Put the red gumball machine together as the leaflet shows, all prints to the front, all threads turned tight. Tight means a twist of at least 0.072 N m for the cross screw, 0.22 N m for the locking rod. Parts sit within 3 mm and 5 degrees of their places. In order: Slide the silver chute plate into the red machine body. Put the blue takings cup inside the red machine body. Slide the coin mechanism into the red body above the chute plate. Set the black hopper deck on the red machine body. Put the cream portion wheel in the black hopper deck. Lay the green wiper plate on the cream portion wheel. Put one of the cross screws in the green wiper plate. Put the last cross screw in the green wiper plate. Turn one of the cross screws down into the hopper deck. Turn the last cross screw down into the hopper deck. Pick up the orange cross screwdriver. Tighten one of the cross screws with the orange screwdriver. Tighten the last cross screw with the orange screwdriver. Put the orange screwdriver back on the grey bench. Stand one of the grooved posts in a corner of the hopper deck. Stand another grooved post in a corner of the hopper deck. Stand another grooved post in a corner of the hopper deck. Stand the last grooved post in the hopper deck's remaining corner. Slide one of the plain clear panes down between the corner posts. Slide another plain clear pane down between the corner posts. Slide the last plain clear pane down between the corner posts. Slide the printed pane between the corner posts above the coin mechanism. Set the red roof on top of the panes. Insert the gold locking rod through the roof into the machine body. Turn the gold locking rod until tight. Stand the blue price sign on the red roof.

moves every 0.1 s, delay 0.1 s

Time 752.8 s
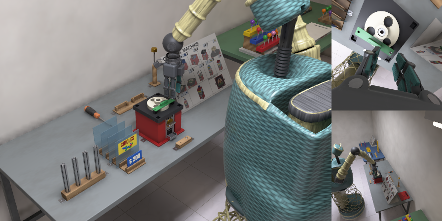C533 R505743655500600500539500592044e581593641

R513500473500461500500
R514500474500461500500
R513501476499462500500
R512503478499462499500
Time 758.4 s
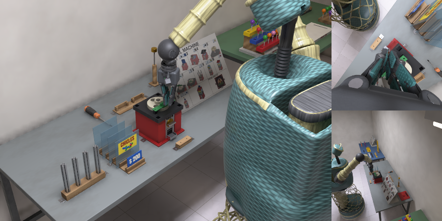C533 R497741633501600500404501528008e587607665

R472506500500477501500e483524514
R483510500500486501500e486517508
R490514501500495501500
R494516499500499501500
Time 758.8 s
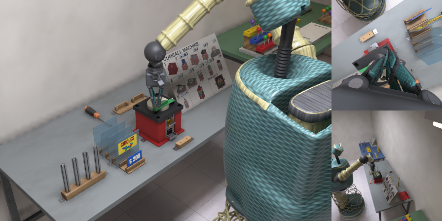C533 R486744634501600500400501499008e578617671

R497514499
R500508500
hold
R501500500
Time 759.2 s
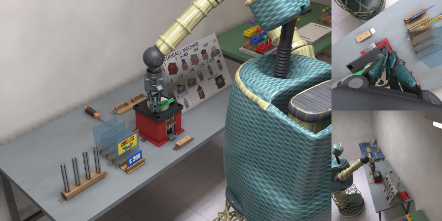C533 R485749634500600500400500499008e575620671

hold
hold
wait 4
R500501504
R500502507
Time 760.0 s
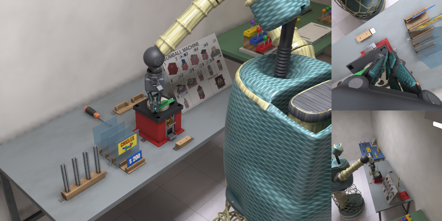C533 R485749634500600500400500499008e575620671

R500502506
R500502502
R500502499
R500503499
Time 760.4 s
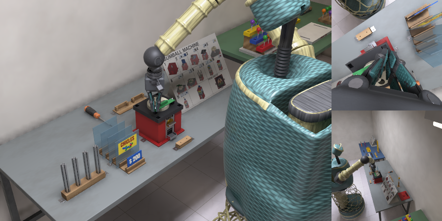C533 R485750636500600500400500499008e575621672

R500503500
R500503500
hold
hold
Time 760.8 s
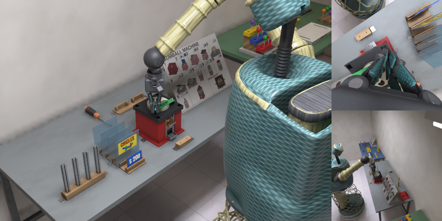C533 R485751636500600500400500499008e575621672

hold
R500504500
R500506500
R500504500
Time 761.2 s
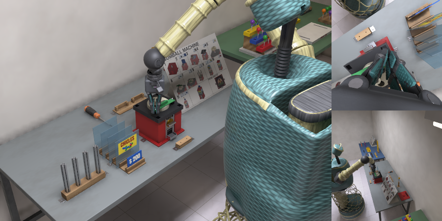C533 R485752636500600500400500499008e574621672

hold
hold
R500501500500500500510
R500500500500500500507
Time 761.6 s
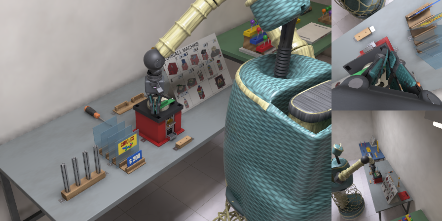C533 R485753636500600500400500499008e574622672

R499501501499500500500
R499502501497500500500
R499501500498500500485
R500501500
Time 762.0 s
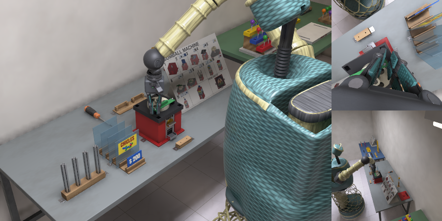C533 R485753636500600498400500499012e574623673

hold
hold
hold
hold
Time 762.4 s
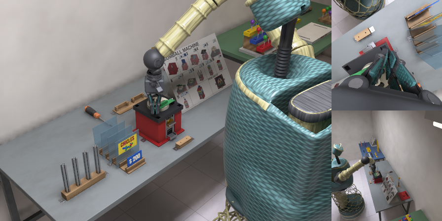C533 R485753636500600498400500499008e574623673

R497501500500523500500e495493491
R494501501500546500500
R494501502500553500500
R494501503500554500500
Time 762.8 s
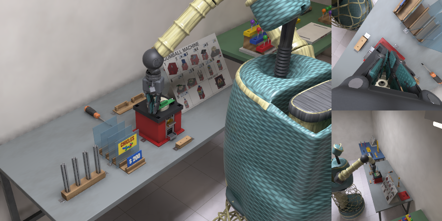C533 R483753636499600498409500542008e572619669

R495501504501555500500
R496500505501555500500e484478460
R497500506501554500500
R499500507501554500500
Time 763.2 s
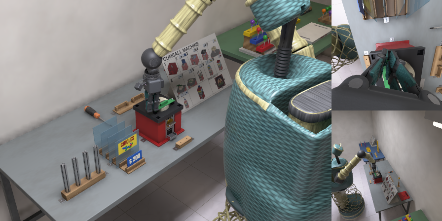C533 R481753638498600499471501596008e566609653

R500500506501554500500
R501500506501553500500
R503500506501550500500
R503500505501548500500e490493471
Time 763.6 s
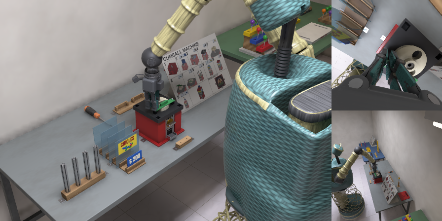C533 R482753641498600501550501587008e559602635

R504500504501547500500e496497488
R505500503501547500500e500498496
R504500503501538500500e501499499
R502500501500519500500
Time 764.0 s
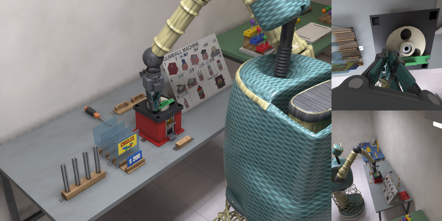C533 R483753643499600503594500533008e556600627

R501500500500505500500
hold
R500500500
R500500500500500500510
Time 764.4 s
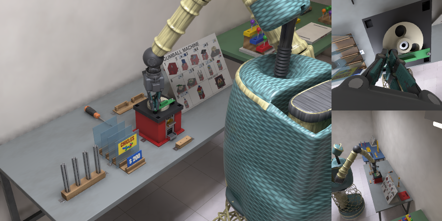C533 R484753643499600503597500523008e557600627

R500500500500500500508
hold
hold
R499500500500489500500
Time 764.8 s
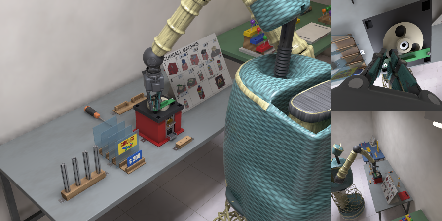C533 R484753643499600503597500523016e557600627

R496500498500466500500
R495499497500449500500
R495499496500443500500e516514544
R496500494500443500500e516518547
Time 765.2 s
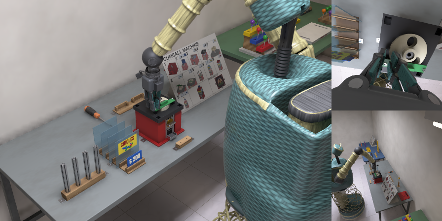C533 R482753642498600502570500572016e560602636

R497501493500443500500
R499500493500443500500
R500500493500443500500e515525542
R501500493499444499500
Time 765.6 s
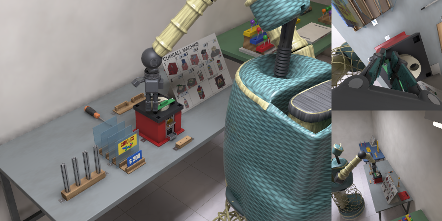C533 R481753639497600501489499599016e567610655

R503501494499444499500
R504500495500443500500e513527534
R506500495500443500500e513528532
R506500497499444500500e512527528
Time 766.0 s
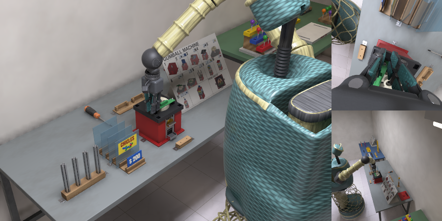C533 R483753636499600499417500555016e573622672

R506501498499445500500e511526525
R507500499500445500500e510525522
R507500500500446500500e509524520
R506500502500446499500e508523518
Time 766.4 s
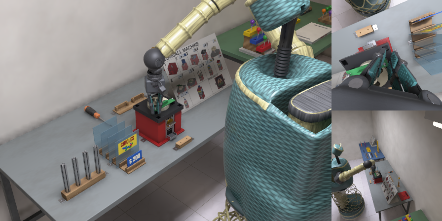C533 R486753636500600498404500474016e578634683

R505502504500447499500e507522516
R504502504500452500484e507520513
R502501502500470500500
hold
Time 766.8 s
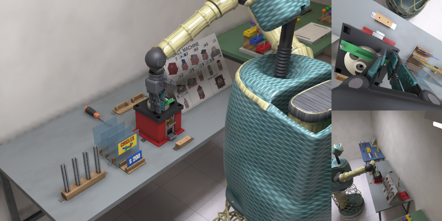C533 R488753638502600499447500415010e582643690

hold
R499501499499504500500
R498501498499522500500
R496501496500542500500e493485489
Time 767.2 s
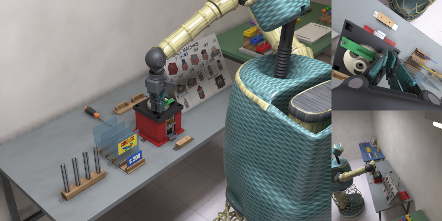C533 R488753637502600499444500417008e582644691

R495501496501551500500e491481486
R494501496500553500500e491479484
R494501498500553500500e491478482
R493501499500554500500e490477479
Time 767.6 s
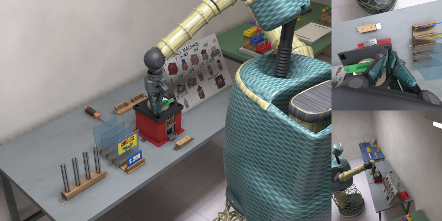C533 R485753636500600498401500489008e578634683

R493501500500555500500e489476477
R493501502500556500500e489474475
R494501503501557500500e488473472
R495501505501557500500e488473469
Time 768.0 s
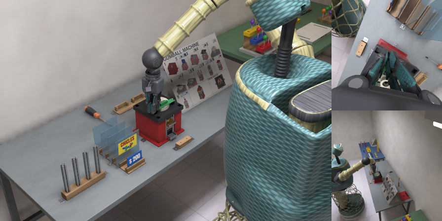C533 R483753637499600498420500559008e574626675

R496500506500557501500e488473466
R497500506501557501500e487473463
R499500507501557500500
R500500507500557500500
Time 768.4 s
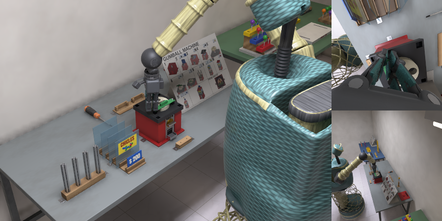C533 R481753639498600500494500600008e569614661

R502500506501557501500
R504500506501557501500e485480455
R505500505501557500500e485484457
R506500504501557500500e484486455
